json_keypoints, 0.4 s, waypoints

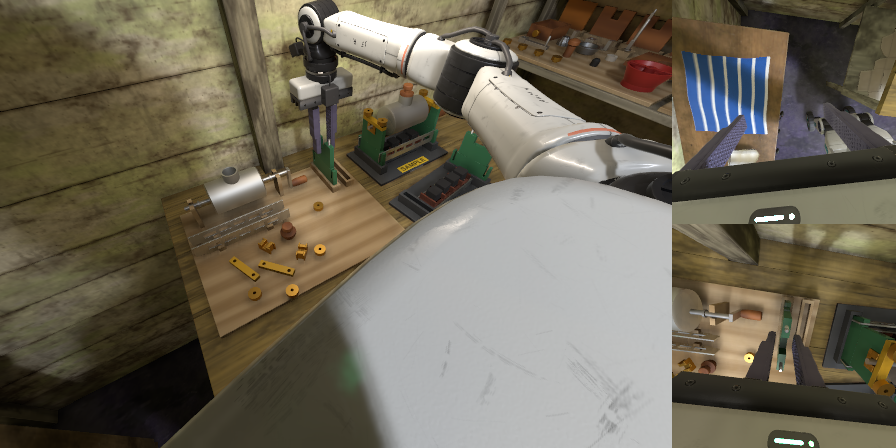R 563 -466 119, 0 0 -100, -25 -97 0, 28. L 466 398 295, 0 0 -100, 0 -100 0, 128. Base. Head -46 50. Camera 124 -55 528, 45 -46 -77, -72 -70 0
{"right": {"points": [563.1, -466.3, 238.7, 569.4, -443.2, 118.7, 557.3, -489.6, 118.7]}, "left": {"points": [465.7, 397.5, 414.7, 465.8, 323.6, 294.7, 465.7, 471.6, 294.7]}, "base": [0.0, 0.0, 0.000], "head": [-0.802, 0.874]}

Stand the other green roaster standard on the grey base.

{"right": {"points": [563.6, -466.0, 222.5, 570.0, -442.9, 102.5, 557.8, -489.3, 102.5]}, "left": {"points": [466.4, 397.3, 414.4, 466.5, 323.4, 294.4, 466.4, 471.4, 294.5]}, "base": [0.0, -0.1, 0.000], "head": [-0.797, 0.873]}
